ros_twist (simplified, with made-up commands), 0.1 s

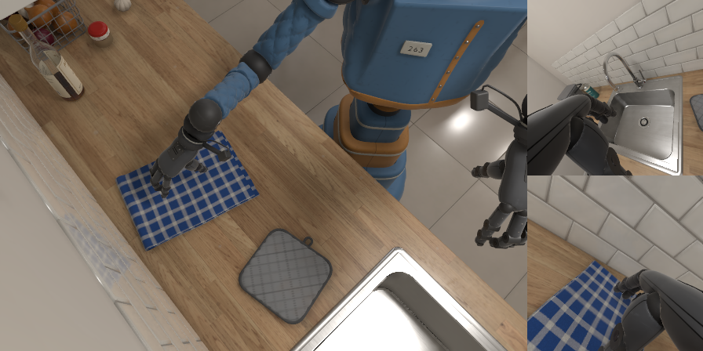R 435 -609 81, 3 1 -100, 56 -83 1, 96, tips 17 -13 122, 29 106 123, 6 107 125, -18 107 121. L 566 -28 385, 0 0 -100, -100 0 0, 96, tips 17 13 122, 29 -106 123, 6 -107 125, -18 -107 121. Camera 784 -379 990, -38 -2 -92, -6 100 0

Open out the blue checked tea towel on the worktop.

right_twist: {linear: {x: 0.002, y: -0.002, z: -0.030}, angular: {x: -0.02, y: 0.08, z: -0.12}}
right_gripper: {position: 0.096}
right_thumb: {thumb_x: 0.000, thumb_y: 0.000, thumb_z: 0.000}
right_index: {index_x: 0.000, index_y: 0.000, index_z: 0.000}
right_middle: {middle_x: 0.000, middle_y: 0.000, middle_z: 0.000}
right_ring: {ring_x: 0.000, ring_y: 0.000, ring_z: 0.000}
left_twist: {linear: {x: 0.000, y: 0.000, z: 0.000}, angular: {x: 0.00, y: 0.00, z: 0.00}}
left_gripper: {position: 0.096}
left_thumb: {thumb_x: 0.000, thumb_y: 0.000, thumb_z: 0.000}
left_index: {index_x: 0.000, index_y: 0.000, index_z: 0.000}
left_middle: {middle_x: 0.000, middle_y: 0.000, middle_z: 0.000}
left_ring: {ring_x: 0.000, ring_y: 0.000, ring_z: 0.000}
